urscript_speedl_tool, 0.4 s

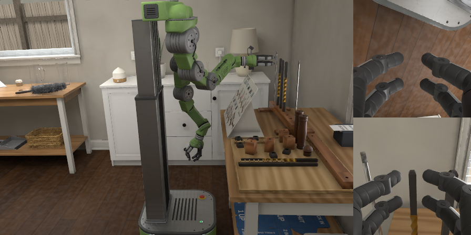R 555 297 1909, 100 1 -4, -4 1 -100, 24, tips 18 -20 147, 18 21 147, -18 20 146, -18 -21 147. L 52 943 1957, -36 93 1, -91 -34 -25, 20, tips 18 18 146, 18 -18 146, -18 -18 146, -18 18 146. Base. Camera 1402, -2 31 95, 100 5 0

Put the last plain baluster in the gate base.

speedl(in_tool([0.000, -0.001, 0.000, 0.00, 0.00, 0.00]), a=5) # right
rq_move(206) # right
set_thumb([0.000, 0.000, 0.000]) # right
set_index([0.000, 0.000, 0.000]) # right
set_middle([0.000, 0.000, 0.000]) # right
set_ring([0.000, 0.000, 0.000]) # right
speedl(in_tool([-0.001, 0.000, 0.001, 0.00, 0.01, 0.00]), a=5) # left
rq_move(214) # left
set_thumb([0.000, 0.000, 0.000]) # left
set_index([0.000, 0.000, 0.000]) # left
set_middle([0.000, 0.000, 0.000]) # left
set_ring([0.000, 0.000, 0.000]) # left
set_base([-0.004, -0.143, -0.002])
